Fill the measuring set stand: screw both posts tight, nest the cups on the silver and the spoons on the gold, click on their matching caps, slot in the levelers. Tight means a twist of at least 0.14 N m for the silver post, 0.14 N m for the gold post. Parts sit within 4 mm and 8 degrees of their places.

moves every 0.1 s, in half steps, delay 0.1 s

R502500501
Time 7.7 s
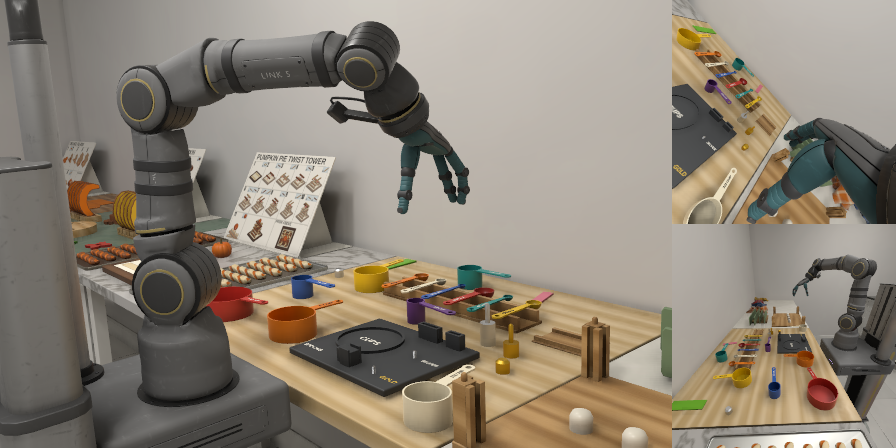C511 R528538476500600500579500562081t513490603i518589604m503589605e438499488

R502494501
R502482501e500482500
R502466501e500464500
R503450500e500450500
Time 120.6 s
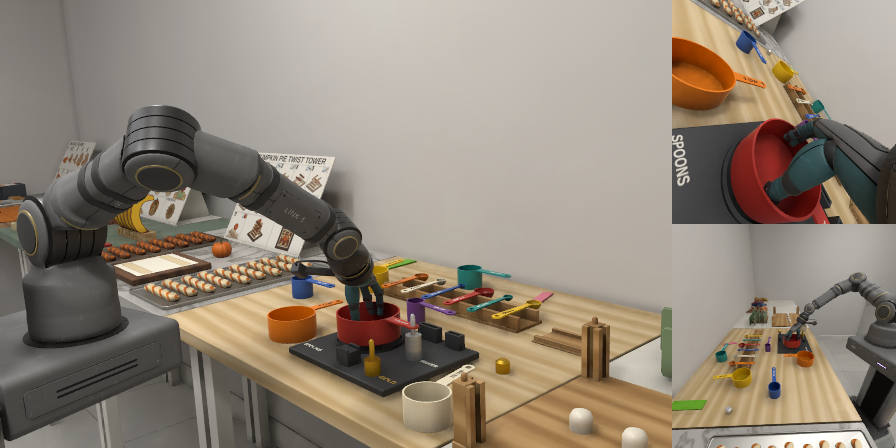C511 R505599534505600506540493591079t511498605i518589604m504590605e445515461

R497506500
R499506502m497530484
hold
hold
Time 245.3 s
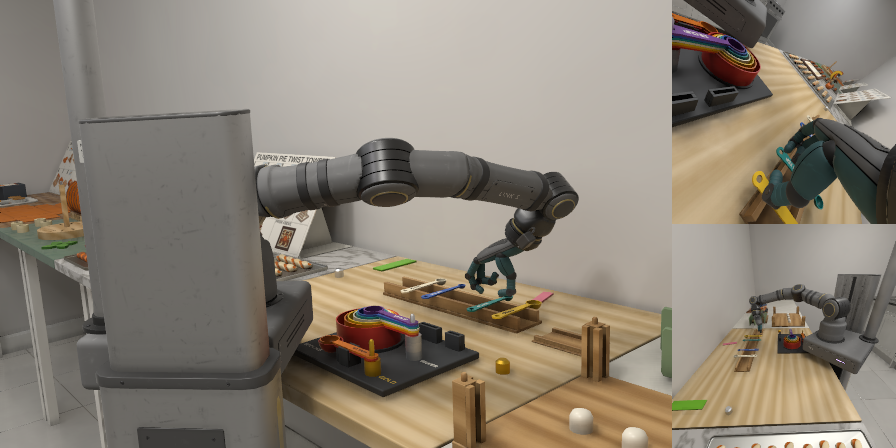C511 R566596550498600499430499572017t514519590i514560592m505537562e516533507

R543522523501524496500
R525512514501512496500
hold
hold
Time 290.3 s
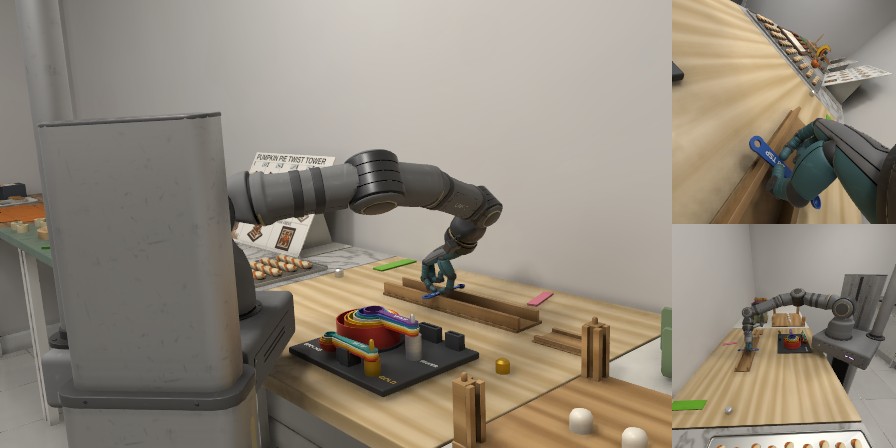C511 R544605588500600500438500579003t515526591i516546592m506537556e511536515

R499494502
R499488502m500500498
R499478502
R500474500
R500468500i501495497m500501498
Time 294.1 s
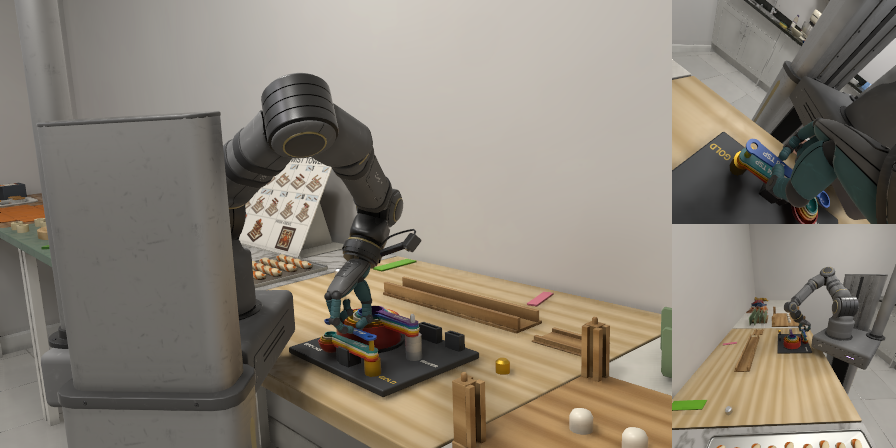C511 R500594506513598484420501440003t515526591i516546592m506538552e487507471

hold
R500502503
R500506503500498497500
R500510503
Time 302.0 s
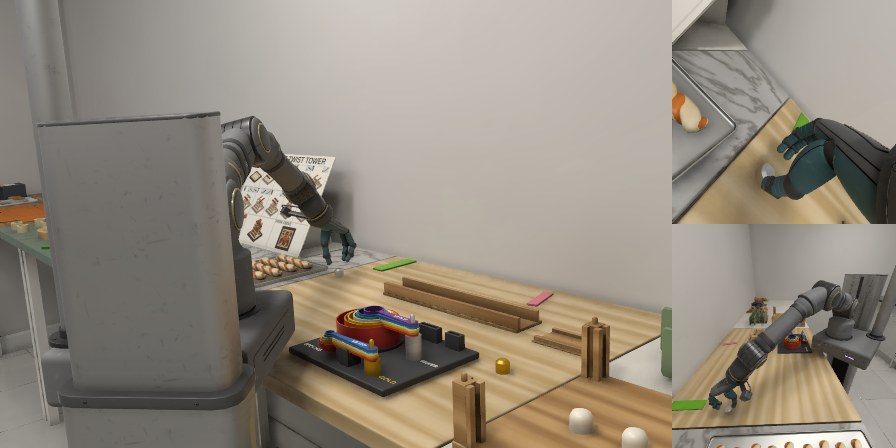C511 R492600658500600500579500562035t513516604i517563605m503563605e454522570

hold
R504512495
R505524494
R505532494
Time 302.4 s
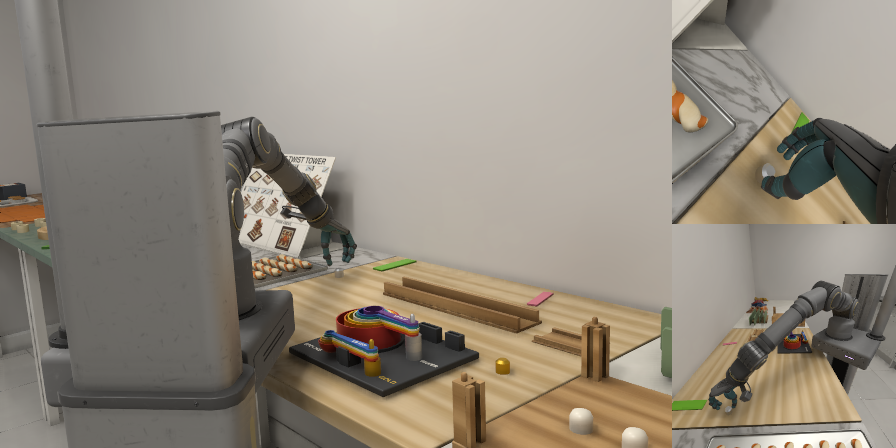C511 R492602657500600500579500562035t513516604i517563605m503563605e454522570

R502530497
R501524498
R500518500
hold
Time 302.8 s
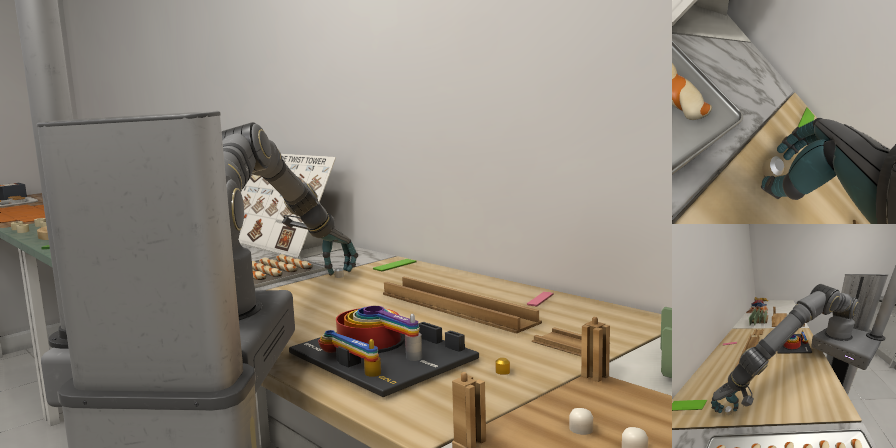C511 R493607657500600500579500562035t513516604i517563605m503563605e454525571

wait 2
Rt500503500i500497500m500498500
Rt500505500i500495500m500496500
Ri500495500m500496500
Rt500504500i500495500m500496500
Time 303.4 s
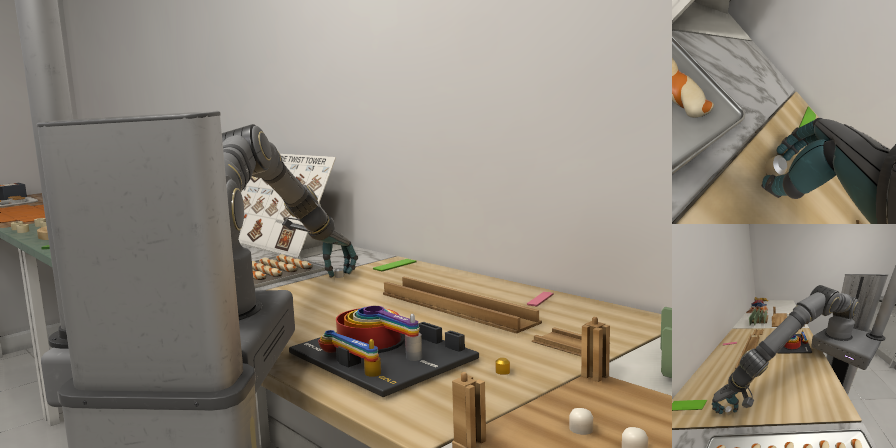C511 R493608657500600500579500562029t513519604i517560605m503560605e454525571

Rt500504500i500495500m500496500
Rt500504500i500495500m500496500
Rt500504500i500495500m500496500
Rt500504500i500495500m500496500
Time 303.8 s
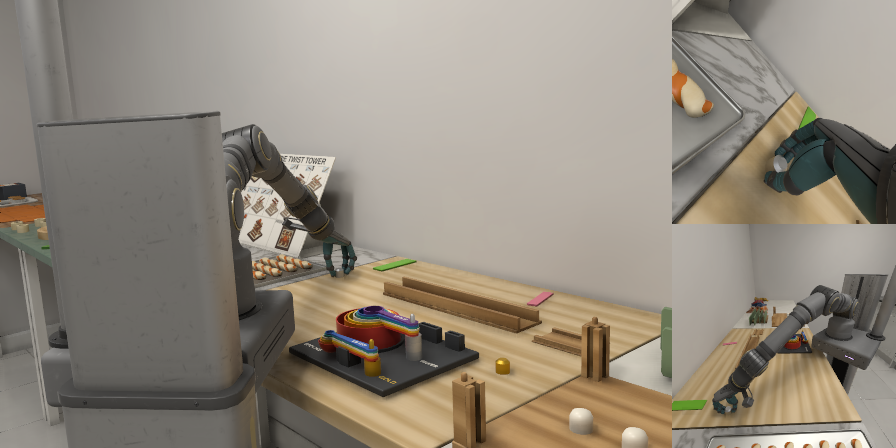C511 R493608657500600500579500562020t513523605i517554605m503555605e454525571

Rt500499500i501500500m500496500
Ri500500499m500495500
Rt500504499i500496499m500501500
Rt500510498i500493499m500500499
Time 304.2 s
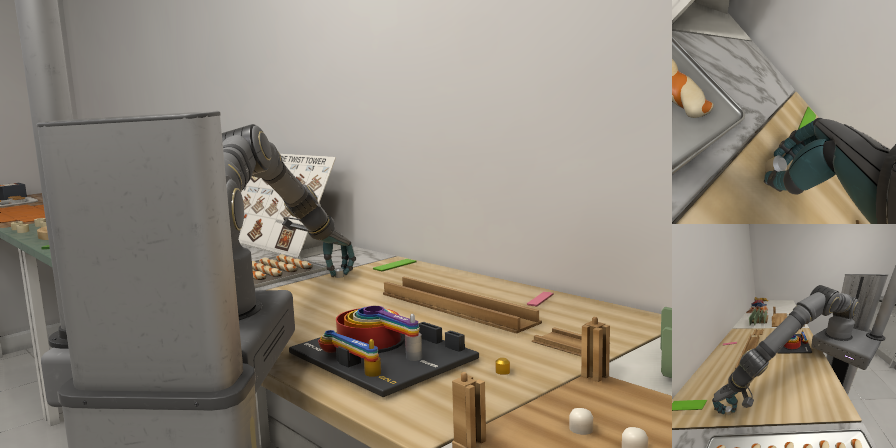C511 R493608657500600500579500562019t513521605i518553605m503551605e454525571

Rt500508498i500495499m500501499
Rt500506499
Rm500498500
Rt501506499i499495499
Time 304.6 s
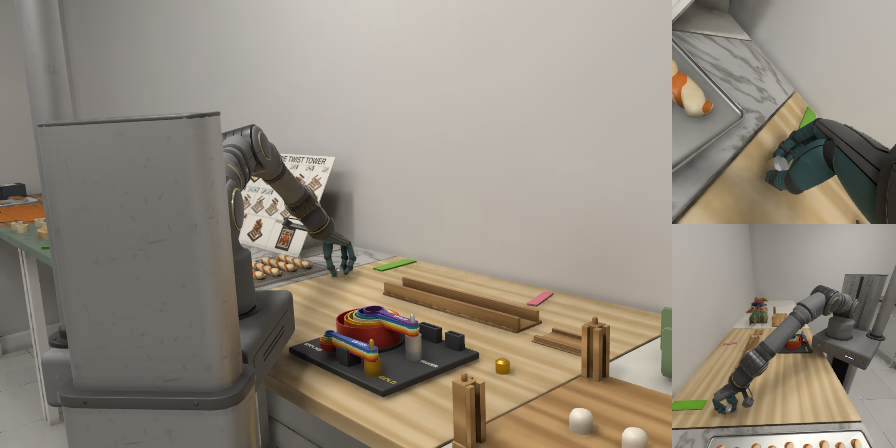C511 R493608657500600500579500562017t512524605i518552606m503553605e454525571

R503500500t502507499
hold
R502500497
R501500498
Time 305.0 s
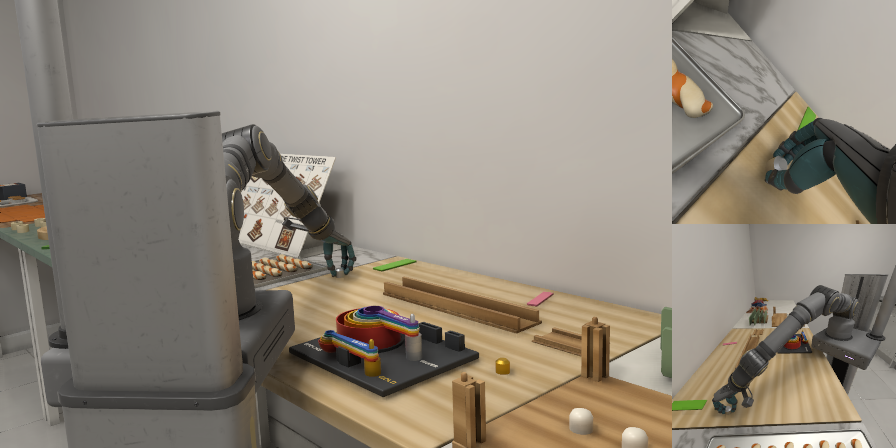C511 R493608657500600500579500562016t513523605i518552606m503553605e454525571

hold
hold
R501492498
R501482498
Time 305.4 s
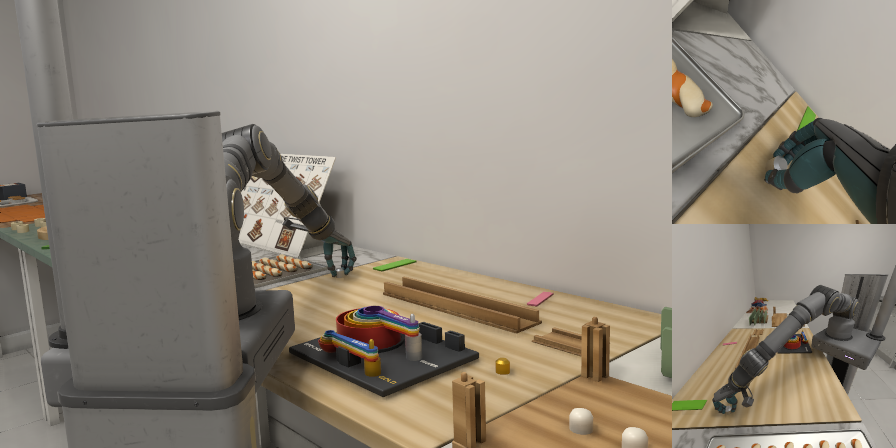C511 R493608657500600500579500562016t513524605i518552606m503553605e454525571

R500468500
R500458500
R500450500
R501452498
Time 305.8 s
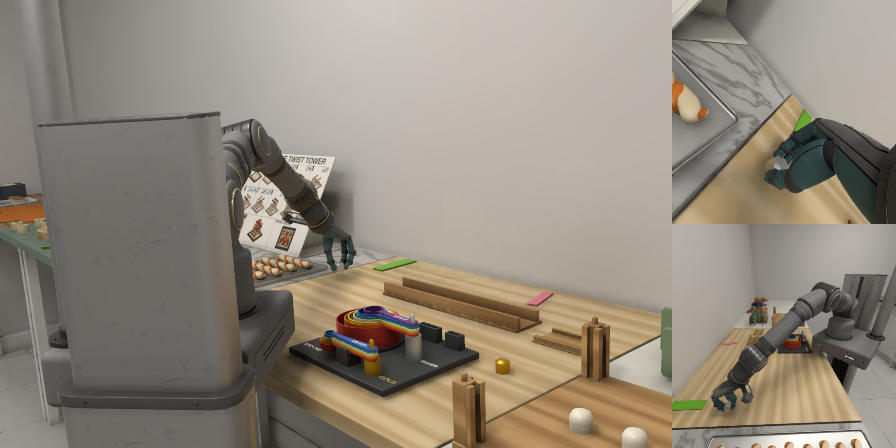C511 R493602657500600500579500562016t513524605i518552606m503553605e454521570

R501466498
hold
hold
hold
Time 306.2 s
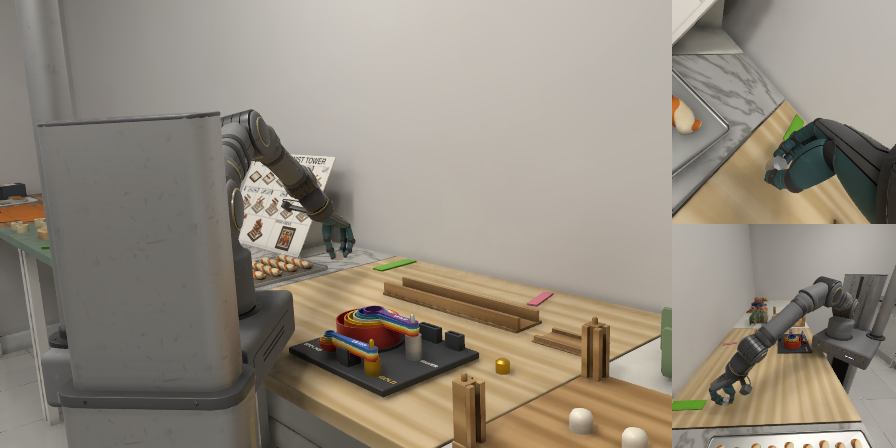C511 R493597657500600500579500562016t513524605i518552606m503553605e454518569

R506494479500506500500
R511488456500514500500
R515480428500526500500
R520476409500536500500
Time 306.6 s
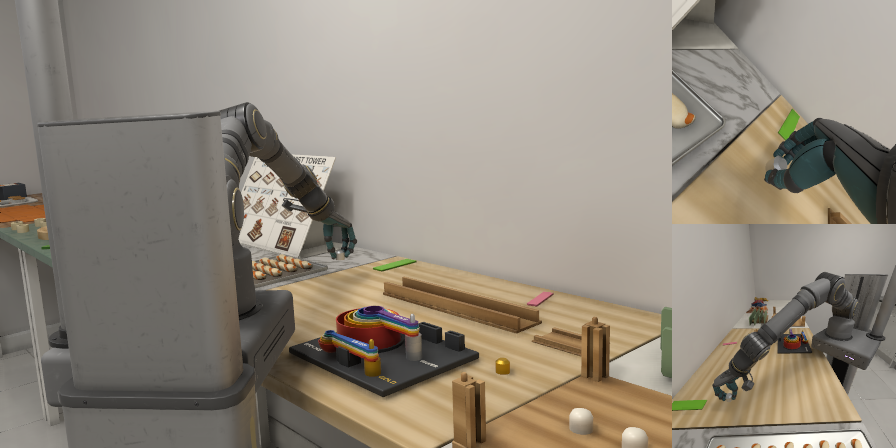C511 R494595650500600500583500555016t513524605i518552606m503553605e451512567

R524474387500548500500t500507498i500494498
R528472372501558498500t500508498i500493498m500498499
R530472364498568499500t500509498
R531472362498572499500
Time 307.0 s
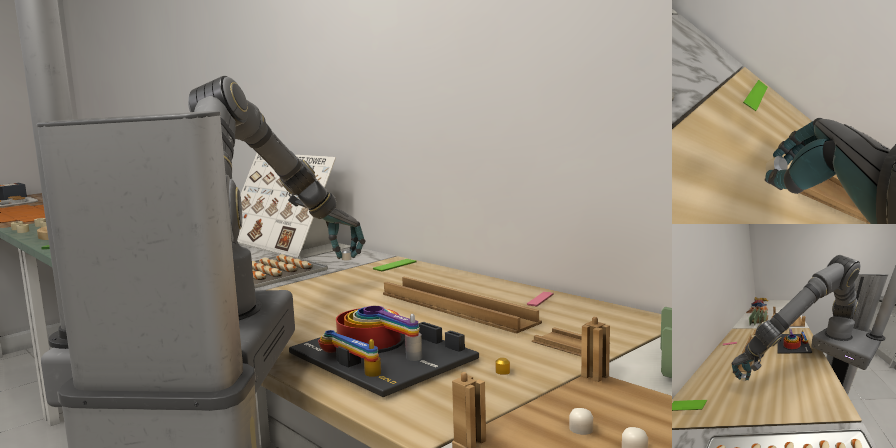C511 R499590628500600501597499524016t513524605i518552606m503553605e444501560

R531476362498576499500
R530478364498578499500e492466468
R529480368498580499500
R528482372498580499500
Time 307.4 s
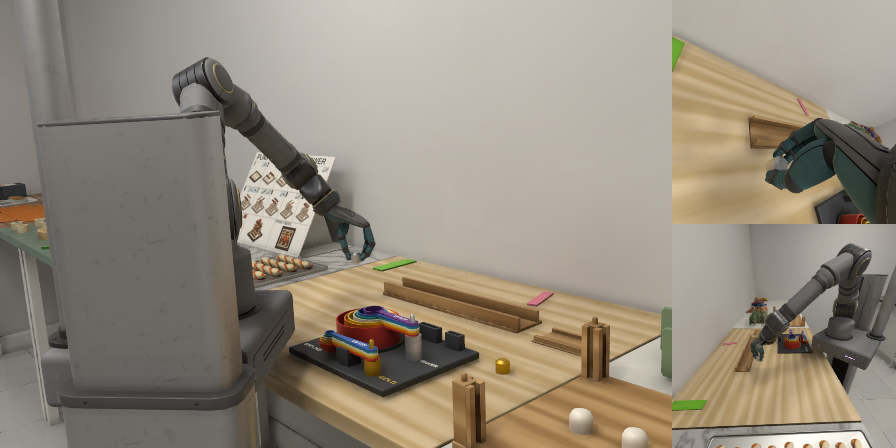C511 R505586603501600501597499476016t512524605i518552606m503553605e441494553

R527484374498578499500
R527486374498578499500
R527488374498578499500
R527490374497580500500
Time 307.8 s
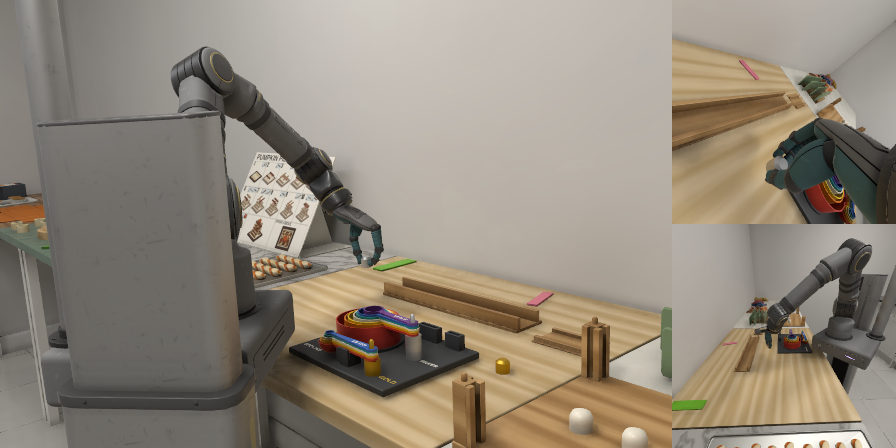C511 R510583580502600501574499433016t512524605i518552606m503553605e443491550

R527492374497580500500
R528494372497578500500
R530496369498578499500
R531496365498578499500
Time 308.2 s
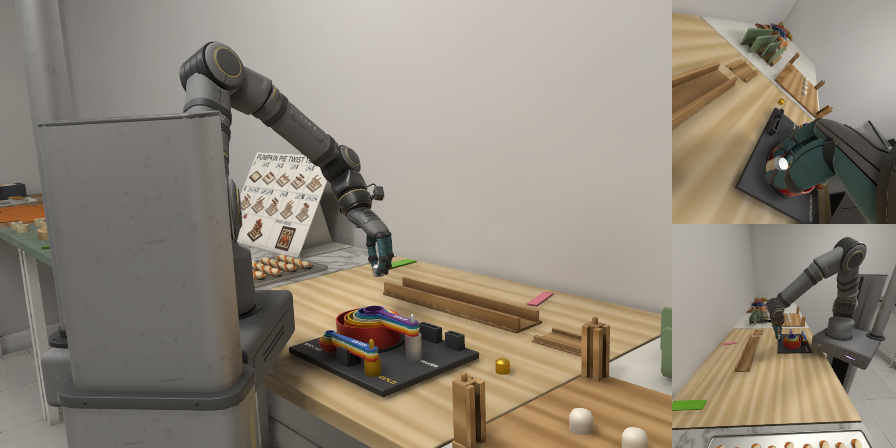C511 R515582556502600499533498406016t512524605i518552606m503553605e448490548

R531498362498576499500
R529500361497572500500t502508498
R527502370497562500500t502506498i499495498
R525502383499552502500i499494498
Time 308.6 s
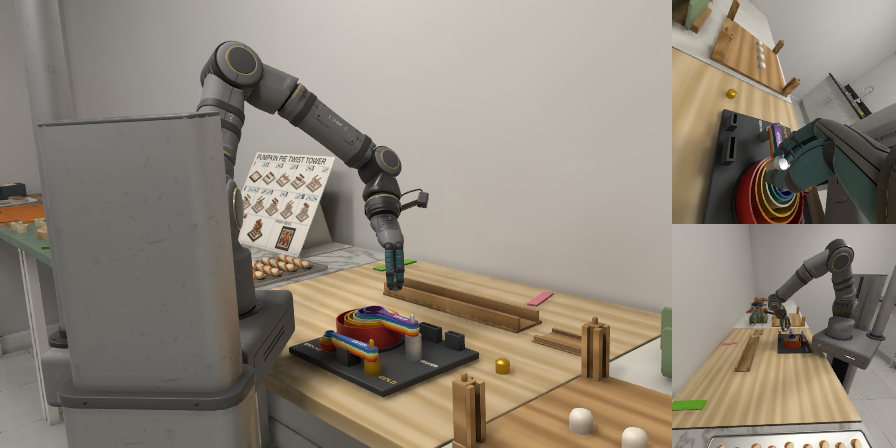C511 R520582531501600497487497401016t513524605i518552606m503553605e457491548

R522502403500540500500
R517502422498530499500m501499500
R513502444498520499500
R508502461498514499500
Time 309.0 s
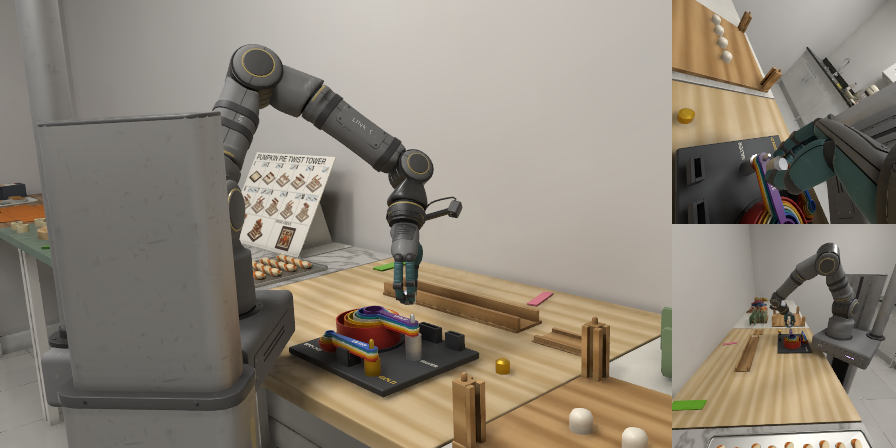C511 R524583515501600497466497406016t514524604i518552606m504553605e465493548

R506502479500508500500
R502500491
hold
hold
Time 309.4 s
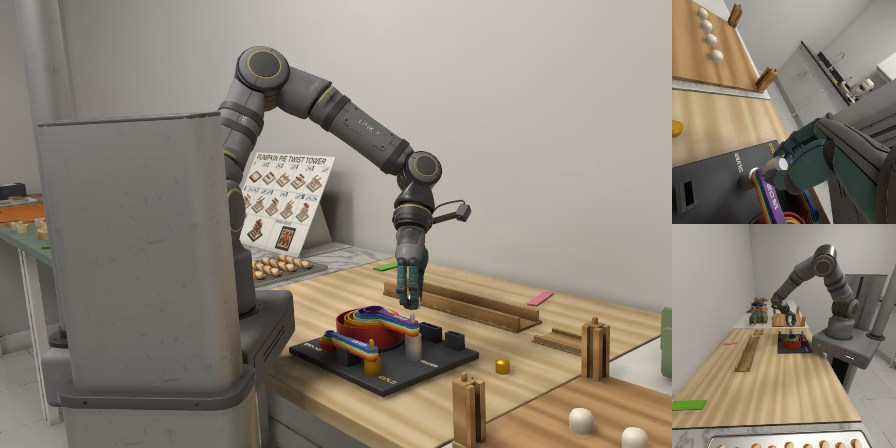C511 R524583512500600497463497407016t514524604i518552606m504553605e467493547

hold
hold
R500500503
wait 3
R500504500499500502500
R498508499500500503500
R497510500500500503500
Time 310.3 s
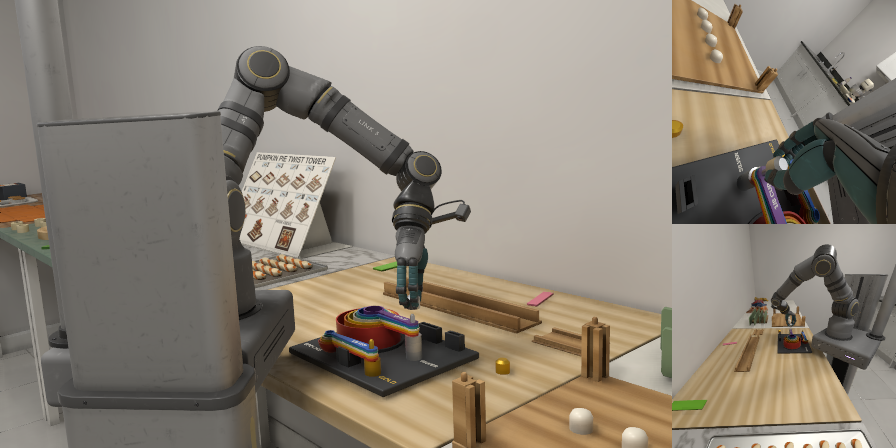C511 R524584513500600496463497407016t514524604i518552606m504553605e467494548

R497510500
R500508500
R500508500
R502508501
